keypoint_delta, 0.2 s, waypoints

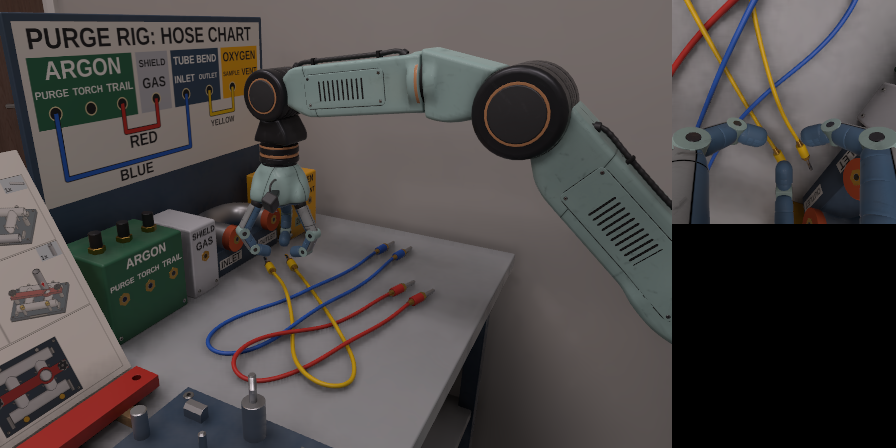R -82 353 780, 0 100 0, -84 0 54, 37, tips 0 -27 132, 23 13 133, -23 13 133. Base. Camera 419, 1 36 93, 100 -2 0

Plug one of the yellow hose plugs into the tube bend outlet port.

R489514526500501494498499507t500500500i500501500m500501500 B500500500
